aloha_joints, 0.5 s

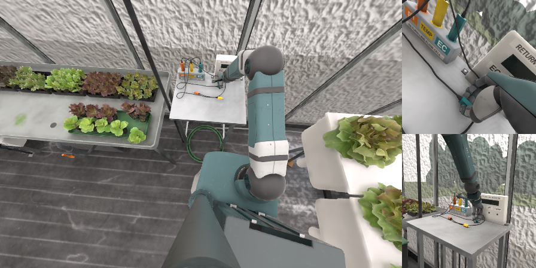R joints -19 56 89 2 5, 663 225 14, -6 3 -100, 96 26 -5, 13, tips 16 36 123, 24 64 124, 6 63 124. Torso joints 698. Camera -6 187 773, 35 9 -93, 25 -97 0
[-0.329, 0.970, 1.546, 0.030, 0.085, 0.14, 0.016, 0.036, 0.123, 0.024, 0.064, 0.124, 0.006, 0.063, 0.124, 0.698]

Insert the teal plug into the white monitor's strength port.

[-0.326, 0.891, 1.604, 0.055, 0.089, 0.00, 0.017, 0.051, 0.117, 0.023, 0.055, 0.121, 0.006, 0.055, 0.121, 0.697]
